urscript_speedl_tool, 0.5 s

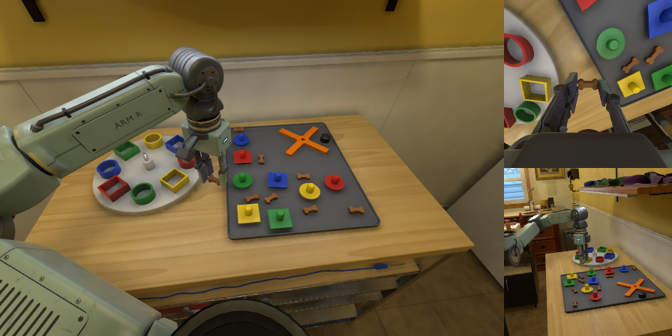R -91 401 371, 0 100 0, 90 0 -43, 34. Base. Head -7 45. Camera 1347, 0 71 70, 100 0 0

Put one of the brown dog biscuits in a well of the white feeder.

speedl(in_tool([-0.052, -0.194, 0.006, 0.00, 0.00, 0.27]), a=5)
rq_move(188)
set_base([0.000, 0.000, 0.000])
set_head([0.00, 0.00])
